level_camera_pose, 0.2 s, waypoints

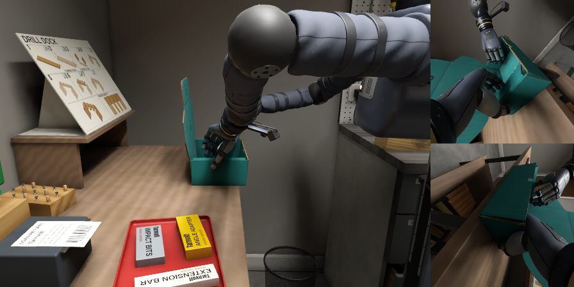R -4 335 1067, -72 69 10, -8 6 -100, 6, tips 12 36 124, 21 56 124, 4 58 124, -13 57 121, -28 59 109. L -2 291 856, -43 90 12, -4 12 -99, 47, tips 15 -17 124, 21 -79 125, 4 -79 125, -13 -76 122, -28 -78 109. Base. Camera 339, 0 27 96, 100 0 0
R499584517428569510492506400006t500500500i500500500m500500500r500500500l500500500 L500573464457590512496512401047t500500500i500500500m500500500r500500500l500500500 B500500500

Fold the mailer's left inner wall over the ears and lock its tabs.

R499587517426567510492506400000t504513496i500495498m500498500r500498499 L499576464449586503499503400034t501491499i500506500m500503500r500503500l500503500
